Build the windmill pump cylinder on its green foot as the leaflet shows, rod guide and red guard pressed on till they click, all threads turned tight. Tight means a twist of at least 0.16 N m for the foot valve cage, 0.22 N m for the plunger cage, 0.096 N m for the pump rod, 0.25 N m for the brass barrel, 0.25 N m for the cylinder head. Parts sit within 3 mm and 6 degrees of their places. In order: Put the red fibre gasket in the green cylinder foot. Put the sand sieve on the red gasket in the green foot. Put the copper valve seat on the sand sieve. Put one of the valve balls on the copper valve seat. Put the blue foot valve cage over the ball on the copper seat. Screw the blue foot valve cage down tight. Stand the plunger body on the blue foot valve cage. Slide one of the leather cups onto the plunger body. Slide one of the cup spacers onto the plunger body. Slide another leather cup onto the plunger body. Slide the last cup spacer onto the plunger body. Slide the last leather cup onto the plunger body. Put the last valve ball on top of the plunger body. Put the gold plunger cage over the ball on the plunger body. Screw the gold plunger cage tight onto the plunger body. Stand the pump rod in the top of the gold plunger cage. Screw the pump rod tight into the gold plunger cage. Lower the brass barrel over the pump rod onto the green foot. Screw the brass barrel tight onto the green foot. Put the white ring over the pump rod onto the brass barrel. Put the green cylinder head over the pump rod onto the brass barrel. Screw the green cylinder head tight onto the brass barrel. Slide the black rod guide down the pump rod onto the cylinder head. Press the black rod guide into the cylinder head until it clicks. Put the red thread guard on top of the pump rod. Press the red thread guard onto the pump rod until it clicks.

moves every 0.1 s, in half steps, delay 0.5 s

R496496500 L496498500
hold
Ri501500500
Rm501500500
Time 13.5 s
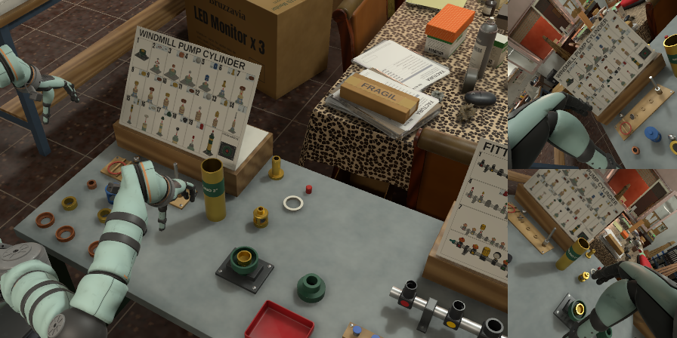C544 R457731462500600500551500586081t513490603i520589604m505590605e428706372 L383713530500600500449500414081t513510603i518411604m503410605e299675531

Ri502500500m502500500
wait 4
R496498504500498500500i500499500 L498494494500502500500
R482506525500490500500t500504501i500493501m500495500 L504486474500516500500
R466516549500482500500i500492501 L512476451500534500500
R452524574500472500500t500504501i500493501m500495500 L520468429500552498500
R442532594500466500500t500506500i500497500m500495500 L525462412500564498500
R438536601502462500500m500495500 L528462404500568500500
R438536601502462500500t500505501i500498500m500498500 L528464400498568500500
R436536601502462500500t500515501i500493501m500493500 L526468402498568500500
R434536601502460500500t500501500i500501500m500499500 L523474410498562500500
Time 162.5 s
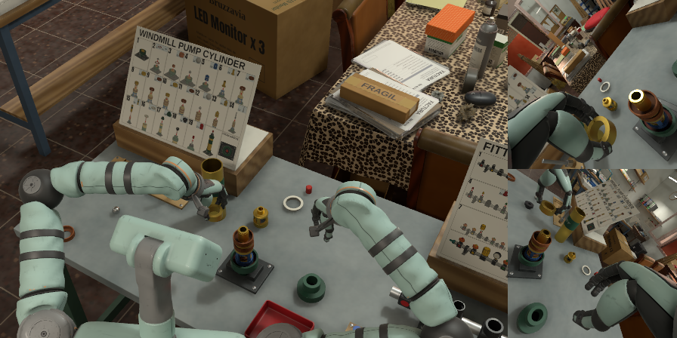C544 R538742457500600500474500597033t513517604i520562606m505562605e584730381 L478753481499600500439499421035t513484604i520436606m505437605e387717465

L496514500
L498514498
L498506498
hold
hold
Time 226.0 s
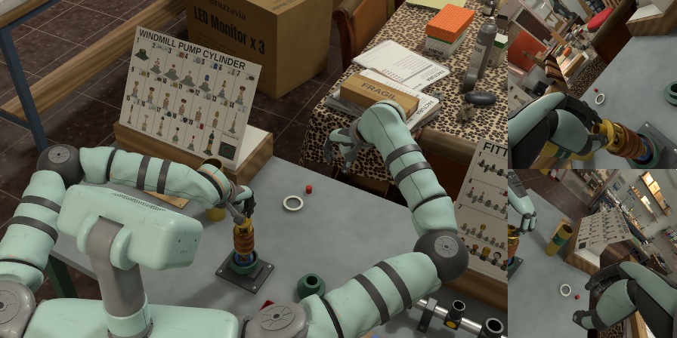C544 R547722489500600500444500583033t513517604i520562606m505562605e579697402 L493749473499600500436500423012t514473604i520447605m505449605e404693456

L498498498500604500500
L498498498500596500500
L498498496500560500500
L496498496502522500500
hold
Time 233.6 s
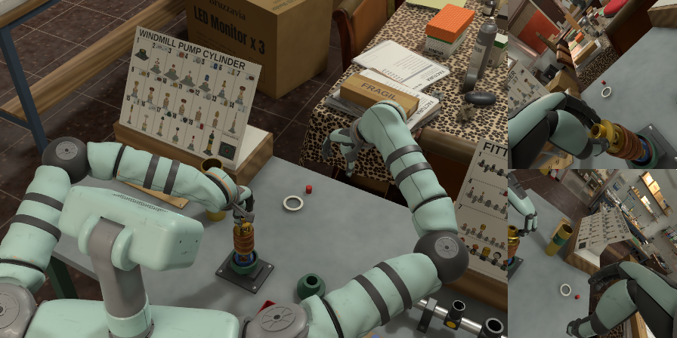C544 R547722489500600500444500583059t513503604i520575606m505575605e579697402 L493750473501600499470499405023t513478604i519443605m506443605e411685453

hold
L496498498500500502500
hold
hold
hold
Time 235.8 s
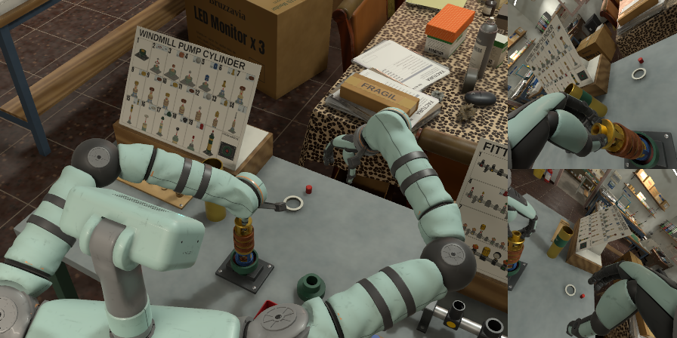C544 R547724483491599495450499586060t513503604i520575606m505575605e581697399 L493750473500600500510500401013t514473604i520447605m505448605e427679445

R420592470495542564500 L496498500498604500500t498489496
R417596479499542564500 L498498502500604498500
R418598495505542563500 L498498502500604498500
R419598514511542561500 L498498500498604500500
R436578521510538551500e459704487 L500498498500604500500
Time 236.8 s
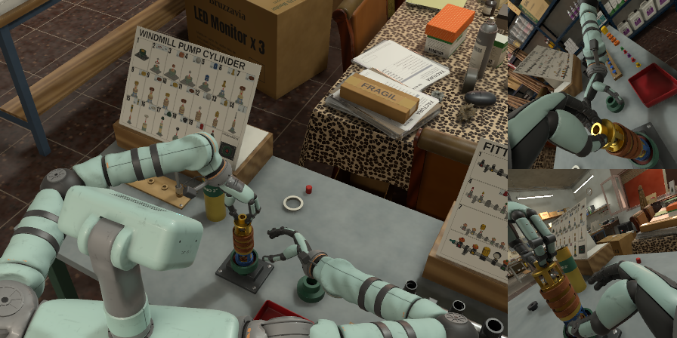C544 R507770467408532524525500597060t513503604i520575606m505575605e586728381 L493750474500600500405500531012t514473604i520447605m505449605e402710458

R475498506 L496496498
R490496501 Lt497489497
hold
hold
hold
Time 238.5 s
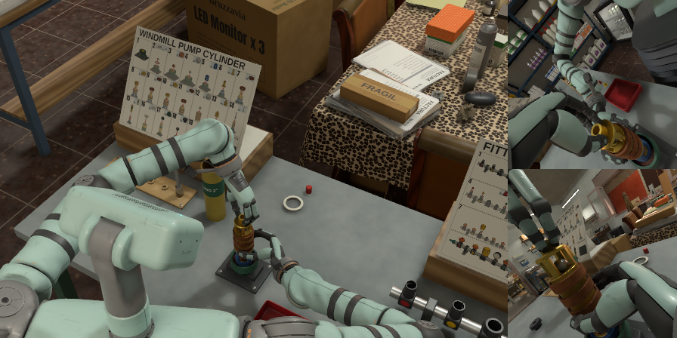C544 R494774473408522533534500594046t513510605i520569606m505567606e577746388 L493750474500600500430500571013t513473604i520447605m505449605e416712455

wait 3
L496498496500488500500t499494498i500503499m500502499
L496498496500474500500t499500500i500501500m500501500
L496496498500448500500t500501500i500499500m500499500
L496496498500424500500t500501500i500498500m500498500
L496498498500414500500t501501500i500497500m500498500
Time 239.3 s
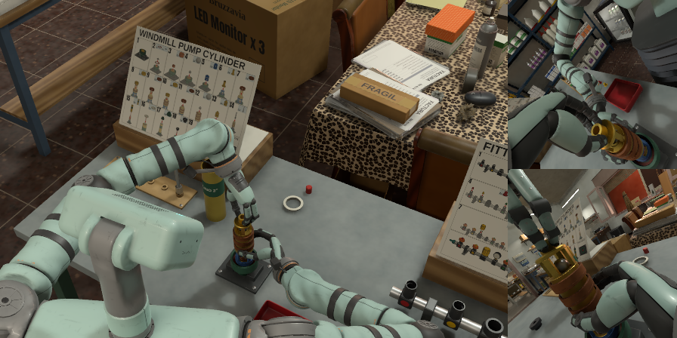C544 R494774473408522533534500594042t513513605i520568606m505566605e577746388 L493750474500600500430500571013t513473604i520447605m505449605e416712455

L496498498500412498500t501502500i500497500m500497500
L498496496500412498500t501508500i500491500m500491500
L498496496500412498500t500514500i500486500m500486500
L498496496500414498500t500515500i500486500m500485500
L498496496500414498500
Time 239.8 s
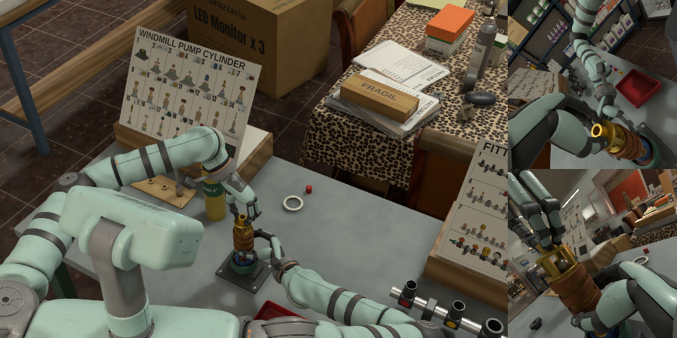C544 R494774473408522533534500594042t513513605i520568606m505566605e577746388 L493750474499600500408499539016t512475604i520446605m505447605e405712457

L498496498500412498500
L498496498500416500500e554448482
L498504498500448500500
L498514498
L496520498
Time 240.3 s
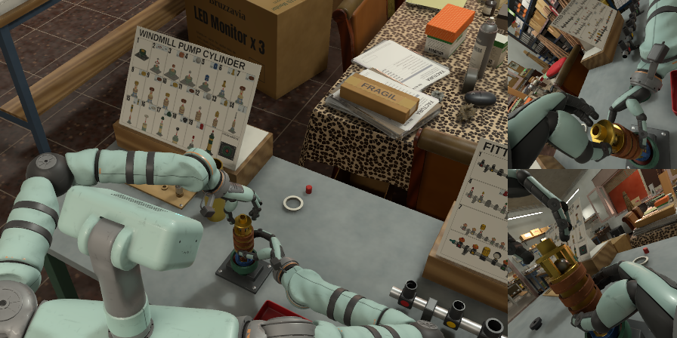C544 R494774473408522533534500594042t513513605i520568606m505566605e577746388 L493750473500600500410500457042t513487605i520433605m505433605e398697457

L496518498
L496510496
hold
L498496498500498500500
hold
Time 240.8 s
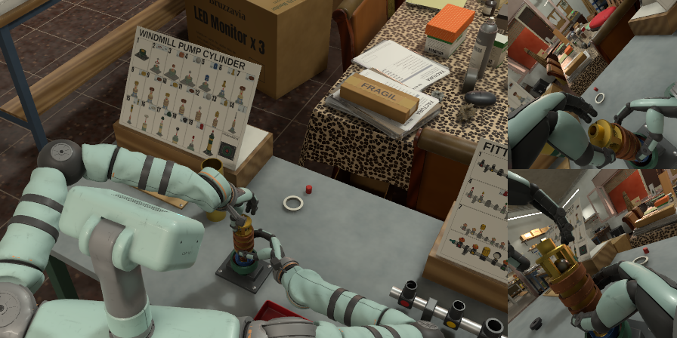C544 R494774473408522533534500594042t513513605i520568606m505566606e577746389 L493752473500600500447500415051t513493604i520429605m505429605e407688454

hold
Lt500496500i500503500m500503500
Lt500491500i500509500m500508500
Lt500487500i500513500m500512500
Lt500499500i500503500m500503500
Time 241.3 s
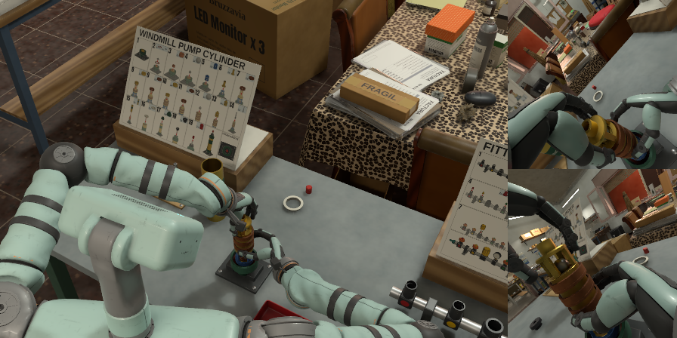C544 R494774473408522533534500594042t513513605i520568606m505566606e577746388 L493755473500600500447500415052t513493604i520429605m505429605e408689455

Lt500493499i499502500m500503499
Lt501484497i499505499m500507498
Lt502474492i499511497m500512496
Lt502477493i499510498m500512496
L498496498500504500500t502476492i499511497m499516495
L496494498500520500500i499512498
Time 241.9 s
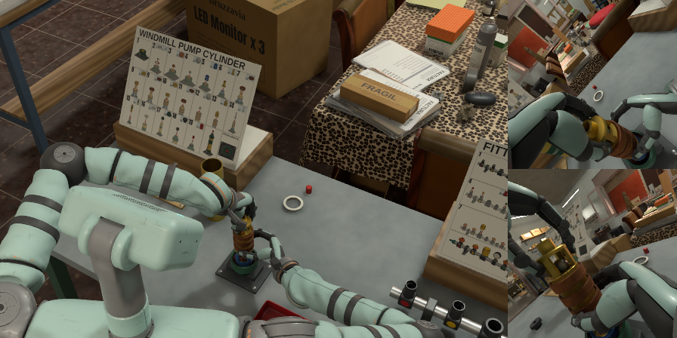C544 R494774473408522533534500594042t513513605i520568606m505566606e577746388 L493755473500600500447500415034t513484605i520439605m505436606e408689454

L496494498500538500500i499512497m499514496
L496494498500546500500
L496494498500546500500
Rt501534489i499482496m499484494 L498494498500546500500t500479493m499510497
L498492498500548500500t499480493i500512497m499509497
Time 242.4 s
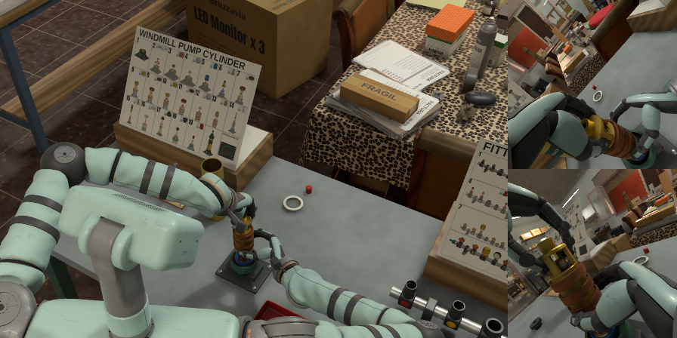C544 R494774473408522533533500594042t514513605i520568606m505566606e577746388 L493755473500600500446500416025t512477603i519441604m506439604e408690455

L496492496500548500500t498482494i500511497
L496494498500548500500t498483495i500511498m499508498
L496494498498548500500t498484495i501510498m499507498
L498494496498544500500t497484496
Rt500534489i499482497 L498494496500528500500t496485496m500507498
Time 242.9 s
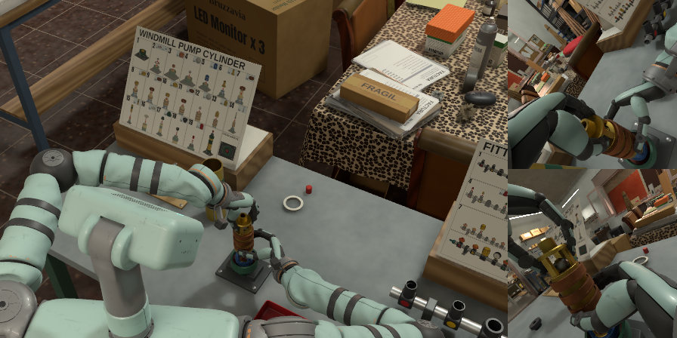C544 R494774473408522533534500594042t514513605i520568606m505566605e577746388 L493755473500600500417500444023t515477603i518441605m506442604e400696457

Lt496486496i500510498
Lt495486496i500508498m500506498
Lt495487496
Li500509498
Lt495486496i501510498
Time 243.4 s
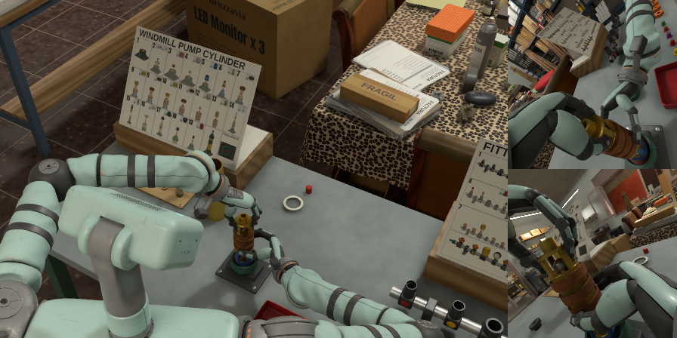C544 R494774473408522533534500594042t514513605i520568605m504565605e577746388 L493755474500600500401500485024t516477604i519440605m505441605e398704458

L496492496
Lt495485495i500511498m499507498
Rt499534489
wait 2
L498492498500522500500
L498492498500542500500t495485496i501510498m500506498
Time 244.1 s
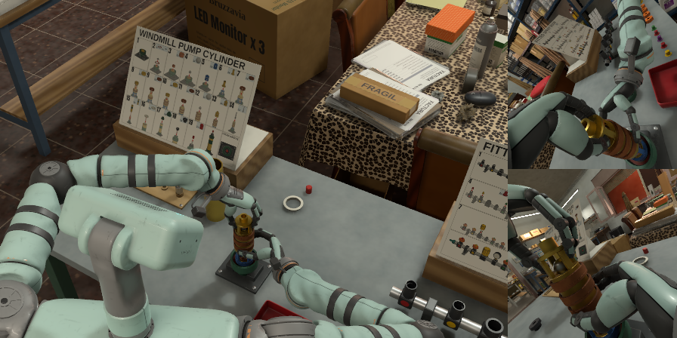C544 R494774473408522533534500594042t514512605i520568605m504565605e577746388 L493755473500600500401500488025t515478604i519440605m506441605e398705458

L496492496500548500500
L496492496500546500500
L496492496500530502500t494486496i501508498
Rt500534489i499483497m500485496 Lt495487496m500504498
Lt496488497m500503499
Rt500533490i499484498 Lt497489497i500508499
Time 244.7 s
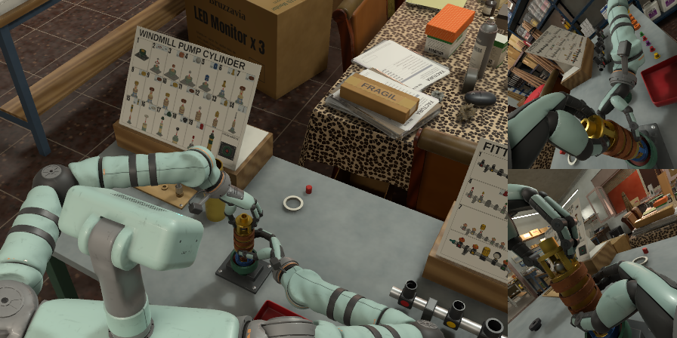C544 R494774473408522533534500594042t514512605i520568605m504565605e577746388 L493755473501600500400501504025t514478604i519440605m505442605e399708458

L496492498500504500500t497488496i500509498m499504499
Rt500532490m500486496 L498492498500514500500
L498492496500526500500
L498492496500530500500t497486496i500512498m500505499
Rm500486497 L496492498500530500500t497483495i500514497m500505498
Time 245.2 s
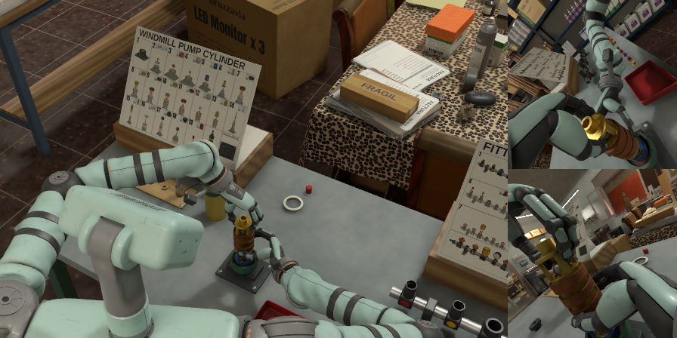C544 R494774473408522533534500594042t512512605i521567605m505565604e577746388 L493755473500600500403500525025t512478604i520438605m506442604e402712458

Rt501532491 L496492496500520500500t496482494m500506498
Ri498485498 Lt496481494m499506498
Lt495482494i501513497
hold
Rt500524495i498489499m499490498 Lt496487496i501510498m500504499
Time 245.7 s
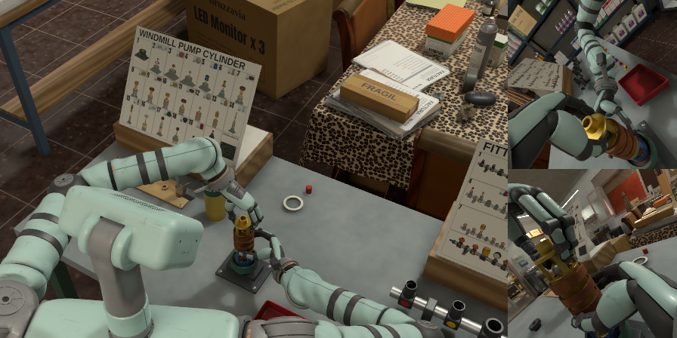C544 R494774473408522534534500594042t512512605i522567605m505565604e577746388 L493755473501600500408501539026t513478604i519438605m505443604e405714457

Rt500508499i499496500m500496500 Lt498496499i500503500m500501500
Rt500499500i500501500m500501500 Lt500501500i500499500m500499500
Rt500499500 Lt500501500i500499500m500499500
Rt500499500i500502500m500502500 Lt499501500i500498500m500498500
Rt500499500i500502500m500502500 Lt499501500i500498500m500498500
Rt500494499i500506500m500506500 Lt499505500i500495500m500493500
Rt500491499i499509499m500512500 Lt499513500i501489499m500487500
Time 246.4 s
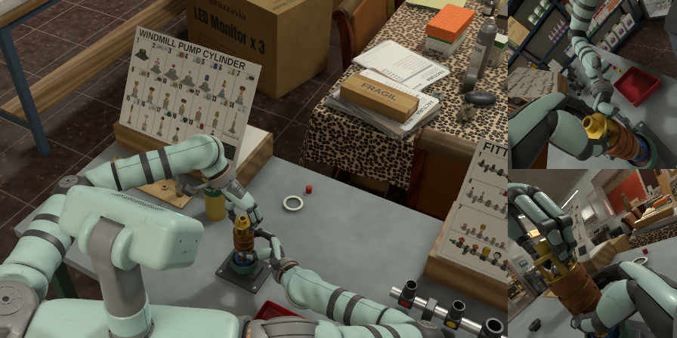C544 R494774473409522534535500594044t513511605i521568606m506566605e577746388 L493755473501600499411501546027t515479604i518437606m505443605e407715457

Rt500494500i499507500 Lt498515500m500486500
Ri499502500m499504500 Lt499510500i501496500m500492500
Ri499498500m499498500 Lt499503500i501501500
Rt500501500 Lt500499500
R498494498 L498494498
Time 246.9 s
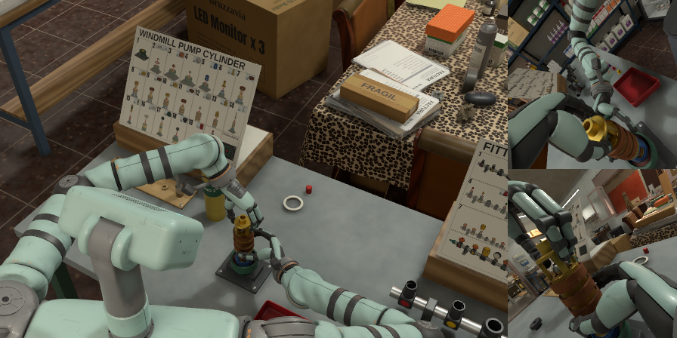C544 R494774473408522533534500594053t513506604i521573606m506571605e577746388 L493755473501600499412501547037t514485604i518432606m505437605e407714457

R500480498 L498484498502500500500
R500464496 L496472498
R500458496 L496464498
R498462498 L498464498
R498476500 L498476498e506480500
Le504488500
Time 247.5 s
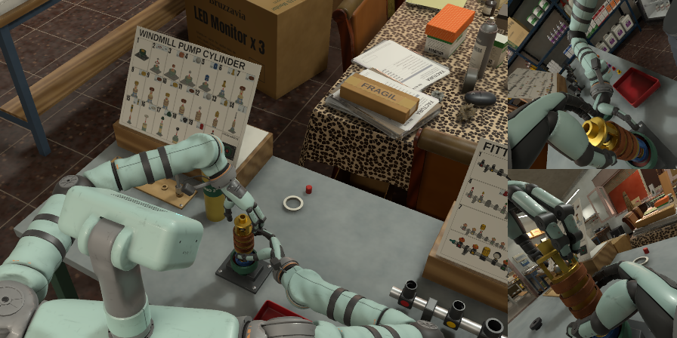C544 R494774473408522533534500594061t513502605i520576605m505576605e577746388 L493755473501600499412501547056t513495604i520427605m505427605e407714457

R498496498
hold
L496496498
hold
hold
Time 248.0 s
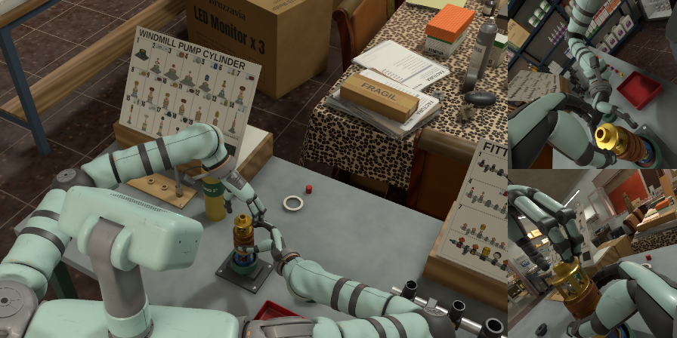C544 R495766473408522533534500594060t513503604i520575605m505576605e580738391 L493747473500600500412500547055t513494604i520427605m505427605e407709457

L496498498
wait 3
R494496500t500506500i500494500m500494500 L498498498
Rt500511500i500488500m500489500
R496498500t500512500i500488500m500488500
Rt500511500i500497500m500490500
Rt500502500m500499500
Rt500510499i499495500m500497499
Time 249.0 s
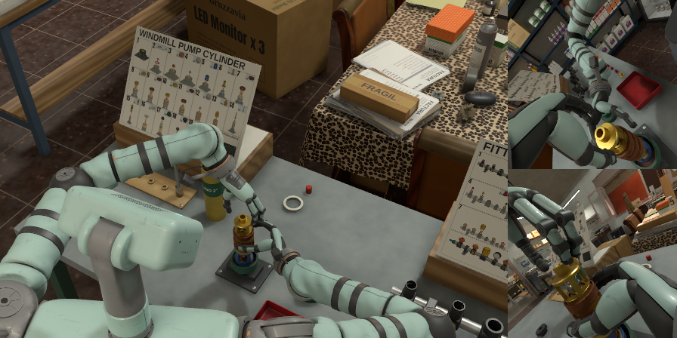C544 R495766473408522533534500594060t513503604i520575605m505576605e580738390 L493747473501600500412500547055t513494604i520427605m505427605e407709457

Rt501518497i499490499m500493498
Rm500491498
Rt501519496i499486498m500487497
Rt501519496i499487498
hold
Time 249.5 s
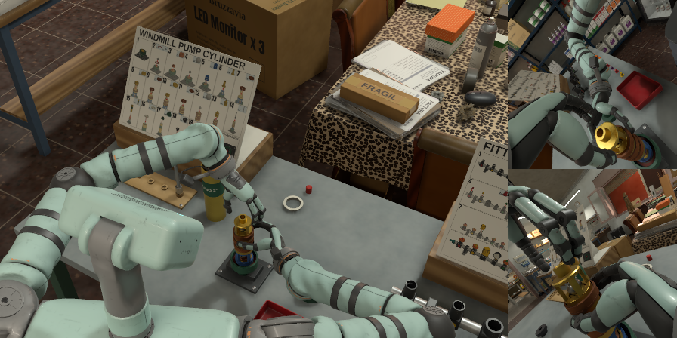C544 R494766473408522533534500594045t513511605i520569605m505568606e580739391 L493747473500600500412500547055t513494604i520427605m505427605e407709457

Rm499489498
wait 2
L496484498
L496474498
L494480496500498500500
L489488493498494502500
L472484496496484502500
L454478502494474502500
L426472524490458503500
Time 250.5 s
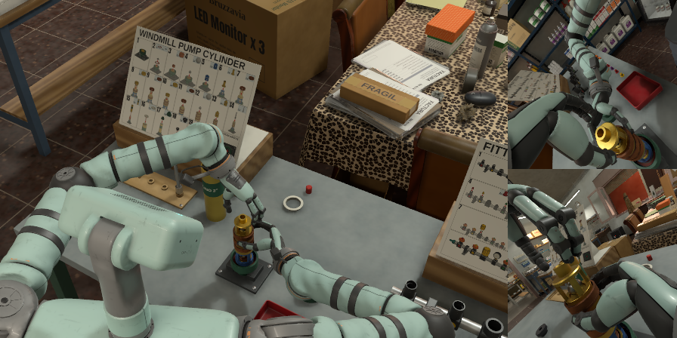C544 R494766473408522533534500594041t513514604i520567605m505567605e580739391 L493746473500600500412500547055t513494604i520427605m505427605e407708457

L406470549486442503500
L400476566482436503500
L402484576482436501500
L405494585482436497500
L409502589484434497500e449494486
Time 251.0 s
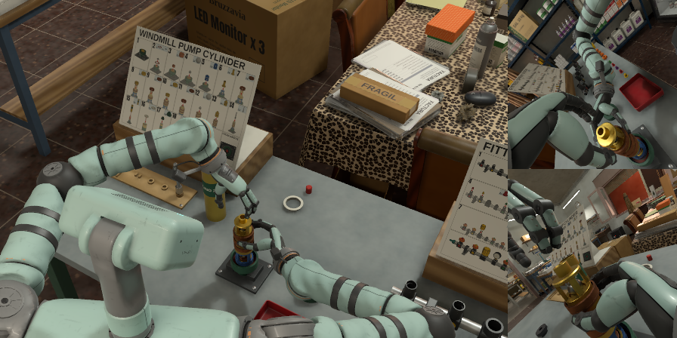C544 R494766473408522533533500594041t513514604i520567605m505567605e580739391 L488742473499600498408500539055t513494604i520427605m505427605e399705458

L415512590484434495500e463494489
L419520590487436493500e473506492
L424534592489436491500
L433548591491434489500
L445564586491434487500
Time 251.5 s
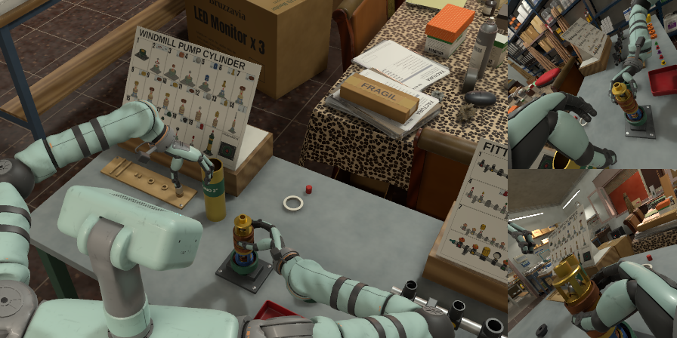C544 R494766473408522533534500594040t513514604i520567605m505567605e580739391 L461737493505598482403501477055t513494604i520427605m505427605e376701455

L458578579493434485500
L475594566495434486500
L490604553497434486500e531534511
L503602538501440486500e541522513
L512588523503448488500e549516514
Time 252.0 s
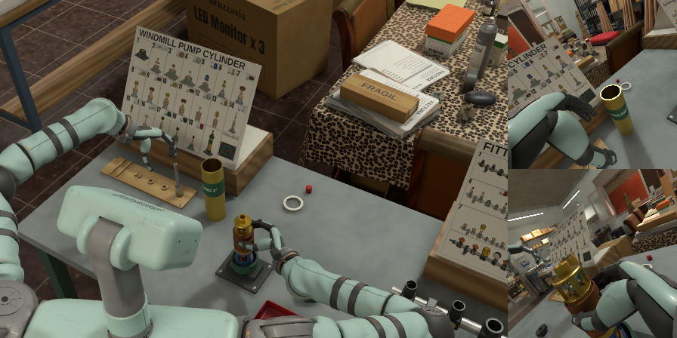C544 R494766473408522533534500594040t513514604i520567605m505567605e580739391 L440745519526594477436500423055t513494604i520427605m505427605e368704453

L515564511503466492500e545512510
L516536501502484496500
L510516499502492498500
hold
hold
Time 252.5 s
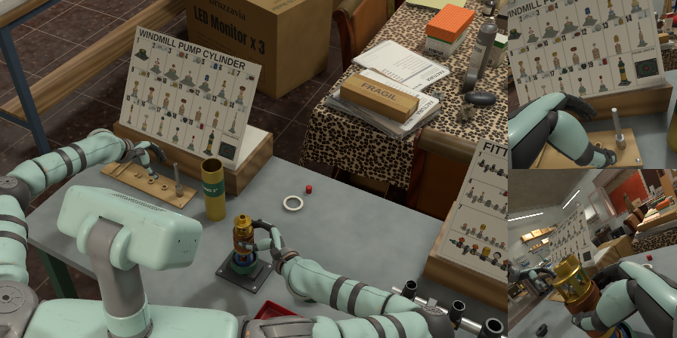C544 R494766473408522533534500594040t513514604i520567605m505567605e580739391 L435771537549587495492499400055t513494604i520427605m505427605e374713455

hold
hold
hold
L501498492
hold
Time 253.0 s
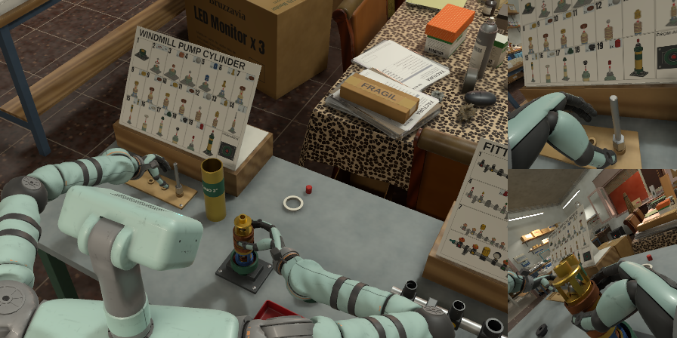C544 R494766473408522533533500594040t513514604i520567605m505567605e580739391 L438781540552585505510500401055t513494604i520427605m505427605e381714457

hold
hold
L512518497t500494500i500506500m500505500
L524538500t500489500i500511500m500511500
L526542500t500496500i500502500m500502500
L522534498i500501500m500501500
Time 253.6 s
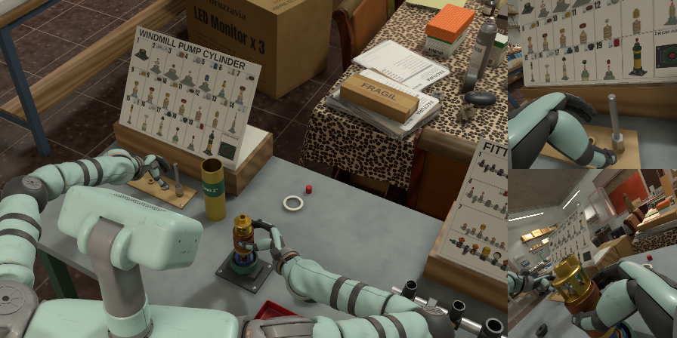C544 R494766473408522533534500594040t513514604i520567605m505567605e580739391 L438782539552585505510500400055t513494604i520427605m505427605e381714457

L516524497t500497500i500503500m500504500
L510514497t500497500i500503500m500503500
L504504496t500491499i500505500m500504500
Lt500497500i500502500m500502500
Lt500497500i500502500m500502500
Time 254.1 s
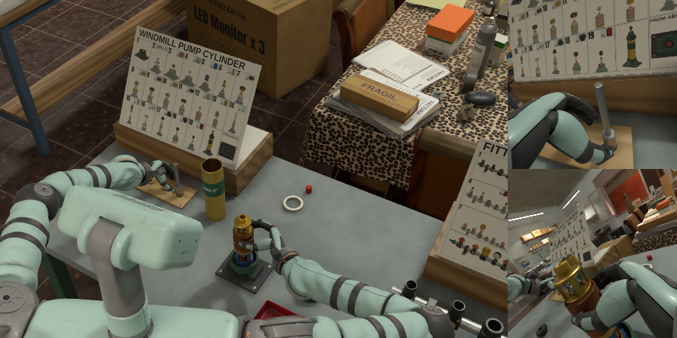C544 R494766473408522533534500594040t513514604i520567605m505567605e580739391 L441788540552585505510500400042t513488605i520434605m505434605e386721457

Lt500501500
Lt500501500
hold
hold
L498494496
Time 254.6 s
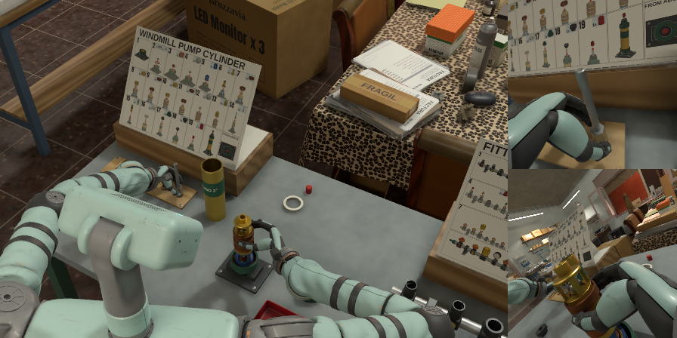C544 R494766473408522533534500594040t513514604i520567605m505567605e580739391 L445793540552585505510500400033t513482604i520438605m505437605e390725456

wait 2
Lt500498500i500502500m500502500
Lt500492500i500508500m500508500
Lt500489500i500512500m500511500
Li500509500
Lt500497499i500501499m500500499
Rt500519496m501489497 Lt500494498i499500499m500500499
Lt501489496i499502498m500502498
